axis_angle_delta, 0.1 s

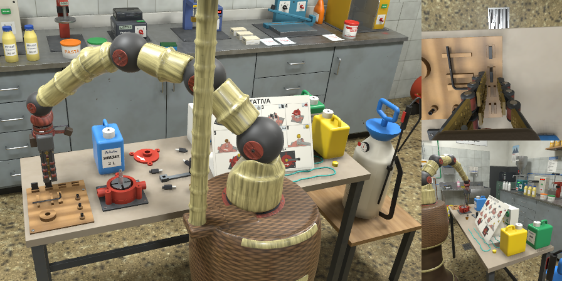R 526 558 60, 0 0 -100, 100 4 0, 19. Base. Camera -930 528 1012, 81 -32 -50, -33 -94 6

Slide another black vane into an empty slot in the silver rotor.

position: 0.0 0.0 -1.1; rotation: -0.72 0.70 -0.01 0.1; gripper: 0.0
base: 0.0 0.0 0.0
